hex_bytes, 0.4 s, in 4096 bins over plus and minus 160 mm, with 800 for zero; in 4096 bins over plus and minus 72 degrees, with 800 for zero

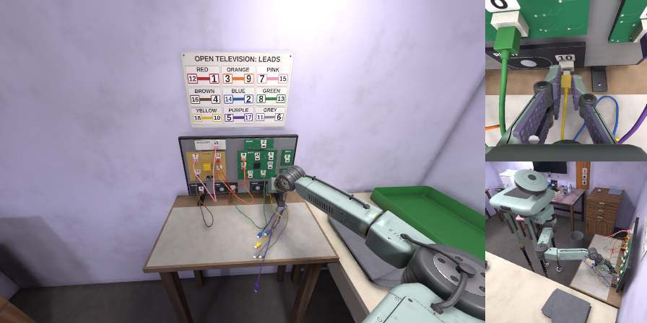R 135 476 629, -14 72 68, 99 12 7, 13. Base. Head -3 27. Camera 564, 0 45 89, 100 0 0

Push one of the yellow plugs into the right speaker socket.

8417FE83E8018087FEFF6800800800800800
